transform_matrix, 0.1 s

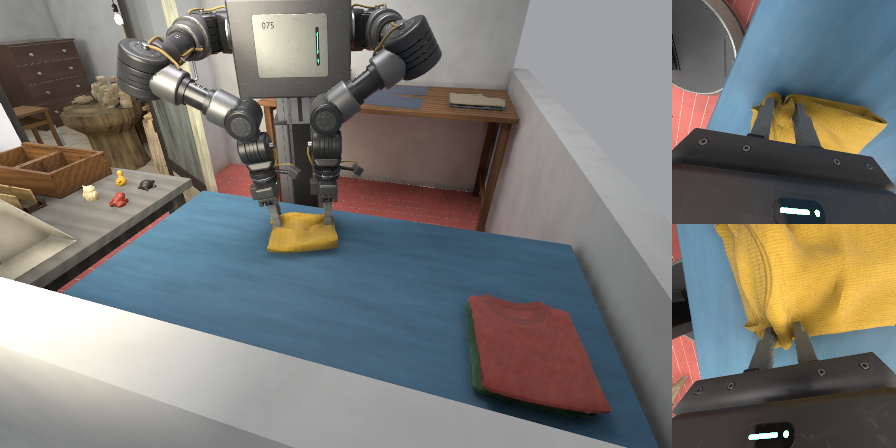R 460 -49 21, 4 17 -99, 100 3 5, 26. L 455 90 21, 4 -2 -100, 100 3 4, 27. Base. Camera 1277 84 527, -84 3 -54, 4 100 -1
right matrix: -0.040 0.998 0.040 0.460 0.986 0.033 0.165 -0.049 0.163 0.046 -0.985 0.021; gripper: 0.026
left matrix: -0.027 0.999 0.038 0.455 1.000 0.027 -0.016 0.090 -0.017 0.037 -0.999 0.021; gripper: 0.027
base: 0.000 0.000 0.000

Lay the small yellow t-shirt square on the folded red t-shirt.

right matrix: -0.040 0.998 0.038 0.464 0.986 0.033 0.165 -0.049 0.164 0.044 -0.986 0.019; gripper: 0.023
left matrix: -0.032 0.999 0.037 0.459 0.999 0.032 -0.016 0.091 -0.017 0.036 -0.999 0.019; gripper: 0.024
